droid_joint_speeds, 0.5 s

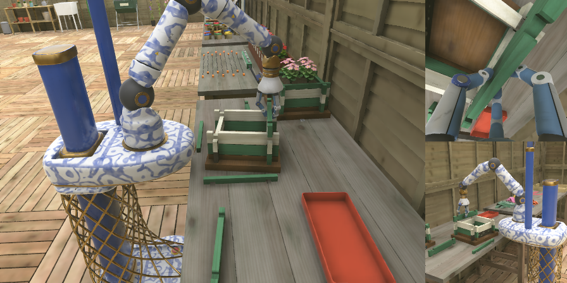R joints -31 32 -18 98 11 52 18, 519 147 174, 1 0 -100, 99 -16 1, 27, tips 0 -13 148, 21 14 146, -22 15 146. Torso joints 588. Base. Camera 321 -915 661, -2 87 -49, 100 0 -5

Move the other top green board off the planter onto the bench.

[0.16, 0.08, -0.04, -0.34, 0.02, 0.28, -0.22, 0.91, 0.000, 0.000, 0.000, 0.000, 0.000, 0.000, 0.000, 0.000, 0.000, 0.002, 0.000, 0.000, 0.000]
